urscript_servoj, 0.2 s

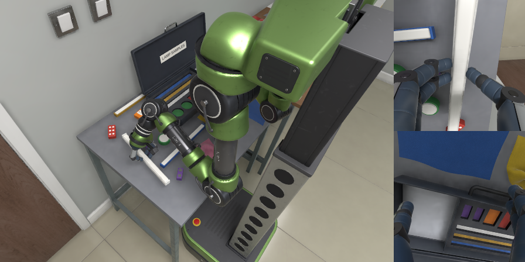R joints 18 -10 136 -31 -98 -140, 362 -369 951, 0 0 -100, -34 94 0, 126, tips 0 -75 146, 12 74 147, -12 74 147. L joints -6 -15 129 -42 -106 -108, 361 261 888, 0 1 -100, 16 99 1, 17, tips 0 17 145, 12 -17 146, -12 -17 147. Torso joints 638. Base. Camera -124 614 1761, 36 -52 -77, -78 -62 5
servoj([0.3070, -0.1761, 2.3758, -0.5388, -1.7082, -2.4403]) # right
rq_move(0) # right
set_thumb([0.000, -0.075, 0.146]) # right
set_index([0.012, 0.074, 0.147]) # right
set_middle([-0.012, 0.074, 0.147]) # right
servoj([-0.1133, -0.2558, 2.2428, -0.7379, -1.8518, -1.8840]) # left
rq_move(220) # left
set_thumb([0.000, 0.017, 0.145]) # left
set_index([0.012, -0.017, 0.146]) # left
set_middle([-0.012, -0.017, 0.147]) # left
set_torso([0.638])
set_base([0.000, 0.000, 0.0000])

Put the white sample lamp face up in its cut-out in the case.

servoj([-0.2846, -0.2067, 2.2314, -0.7388, -1.8713, -1.9172]) # left
rq_move(250) # left
set_thumb([0.000, 0.003, 0.139]) # left
set_index([0.012, -0.006, 0.142]) # left
set_middle([-0.012, -0.006, 0.142]) # left
set_base([0.000, 0.000, 0.0001])
